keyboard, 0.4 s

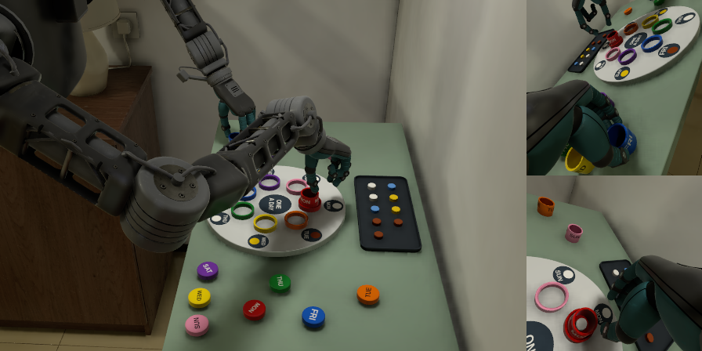R 117 718 1002, -1 100 0, 80 1 60, 34, tips 15 22 124, 23 71 125, 6 71 126, -10 40 66. L -76 765 1268, 0 100 0, -78 0 63, 33, tips 15 -20 125, 24 -68 126, 6 -69 126, -10 -40 66. Base. Camera 799, -1 57 82, 100 1 0

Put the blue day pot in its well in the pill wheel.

R> d15 r1 s5 L> r11 x16 thumb 0 -7 -1 index -1 3 -1 middle 0 1 -1 ring 0 1 -2
